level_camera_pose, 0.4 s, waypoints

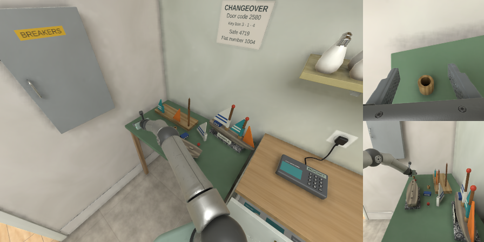R -345 741 829, -58 47 67, 75 0 66, 70. Head -19 41. Camera 1606, 0 66 75, 100 0 0
R414685457442547567575500566070 E500500

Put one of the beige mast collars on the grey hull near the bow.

R412690459442546567576500565042
